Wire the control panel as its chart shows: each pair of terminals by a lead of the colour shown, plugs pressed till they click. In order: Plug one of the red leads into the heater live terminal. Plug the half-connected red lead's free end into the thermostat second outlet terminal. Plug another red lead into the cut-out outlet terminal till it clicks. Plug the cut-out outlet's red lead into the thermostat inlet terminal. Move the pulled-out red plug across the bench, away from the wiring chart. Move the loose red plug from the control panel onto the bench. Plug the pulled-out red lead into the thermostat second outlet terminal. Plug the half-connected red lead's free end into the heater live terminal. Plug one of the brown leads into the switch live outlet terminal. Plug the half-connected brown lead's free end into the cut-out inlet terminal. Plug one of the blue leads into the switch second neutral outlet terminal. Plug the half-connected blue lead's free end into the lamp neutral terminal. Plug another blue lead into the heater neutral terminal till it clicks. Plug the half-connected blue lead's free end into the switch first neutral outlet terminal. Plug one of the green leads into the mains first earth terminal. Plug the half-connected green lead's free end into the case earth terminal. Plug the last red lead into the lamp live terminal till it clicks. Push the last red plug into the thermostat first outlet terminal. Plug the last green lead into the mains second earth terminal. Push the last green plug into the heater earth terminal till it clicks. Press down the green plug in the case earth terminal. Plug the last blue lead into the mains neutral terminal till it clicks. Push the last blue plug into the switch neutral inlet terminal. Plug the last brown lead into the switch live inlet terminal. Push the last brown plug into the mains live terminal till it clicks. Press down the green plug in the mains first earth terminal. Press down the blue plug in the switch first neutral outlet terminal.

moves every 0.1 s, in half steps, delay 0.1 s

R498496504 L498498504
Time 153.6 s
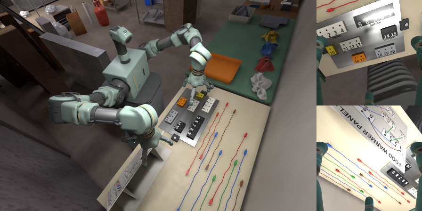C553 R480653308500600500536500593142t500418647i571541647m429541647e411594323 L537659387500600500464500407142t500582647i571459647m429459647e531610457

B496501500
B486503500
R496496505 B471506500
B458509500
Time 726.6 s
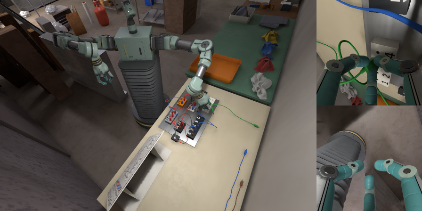C553 R396664430500600500401500512023t500481646i517509647m483510647e337606468 L570718403551586497414551505011t500517646i511498643m489499643e565641466

L493504506492498479500
L490508507490500469500
L489508504489500466500
L491508505490500464500
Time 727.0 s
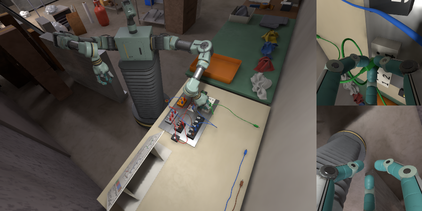C553 R396664430500600500401500512023t500481646i517509647m483510647e337606468 L569720403562578494422562502011t500517646i511498643m489499643e563641463

L492508503489500466500
L497506503491500476500
L497504503
L498504504
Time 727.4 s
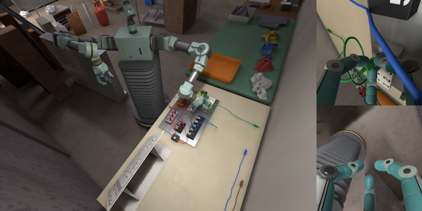C553 R396664430500600500401500512023t500481646i517509647m483510647e337606468 L569721403572569490431572499011t500517646i511498643m489499643e559642459

L498504504
L498506504
L499506502
L499508502
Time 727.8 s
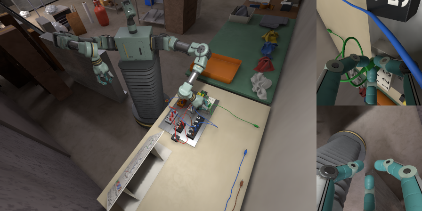C553 R396664430500600500401500512023t500481646i517509647m483510647e337606468 L568722403573568490432573498011t500517646i511498643m489499643e559642458

L501510503t500498501
L500510504501502498500
hold
Lt500498500
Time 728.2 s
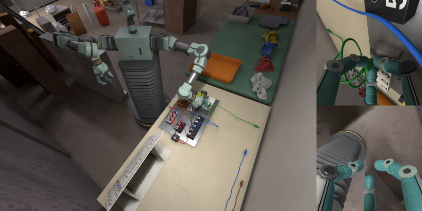C553 R396664430500600500401500512023t500481646i517509647m483510647e337606468 L568723403573568490432573499010t500516647i511498643m489499643e558643457

L503504503
Lt500498499
hold
L505506504
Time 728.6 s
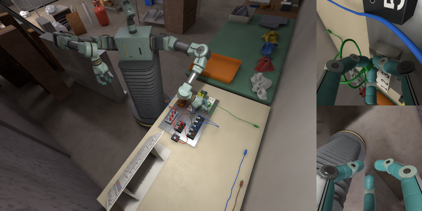C553 R396664430500600500401500512023t500481646i517509647m483510647e337606468 L568723403573568490432573499009t500515647i511498643m489499643e558643457

L506510505
L506512505
L506514505
L507514503
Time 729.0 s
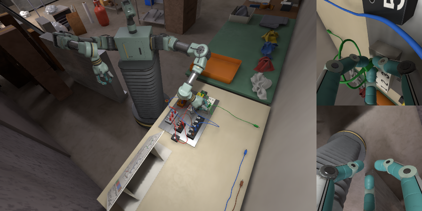C553 R396664430500600500401500512023t500481646i517509647m483510647e337606468 L568723403573568489432573499009t500515646i511497643m489498643e558643457

L507514503
hold
hold
L506512505t500502501
